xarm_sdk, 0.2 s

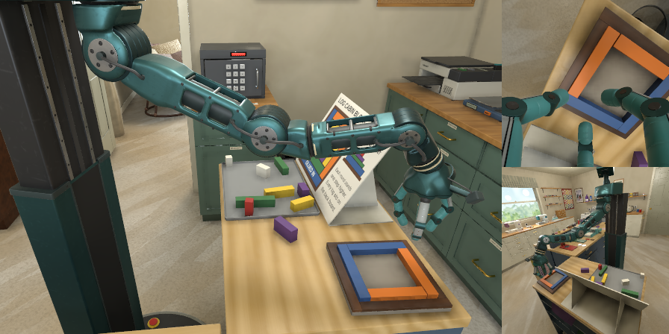R 726 8 128, 2 0 -100, -96 -26 -2, 44, tips 0 -31 152, 26 15 152, -26 15 153. Base. Camera 476 -660 589, -16 87 -46, 98 18 0
arm.set_servo_cartesian([726.0, 8.0, 127.8, -178.9, -0.6, -74.6])
arm.set_gripper_position(251)
arm.move_thumb(0.0, -30.7, 152.3)
arm.move_index(25.8, 14.9, 152.0)
arm.move_middle(-26.0, 15.0, 152.8)
base.move(0.0, 0.0, 0.0)

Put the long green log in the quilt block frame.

arm.set_servo_cartesian([726.0, 8.0, 142.4, -179.0, -0.6, -74.7])
arm.set_gripper_position(253)
arm.move_thumb(0.0, -30.8, 152.9)
arm.move_index(25.7, 15.1, 152.0)
arm.move_middle(-25.9, 14.9, 152.9)
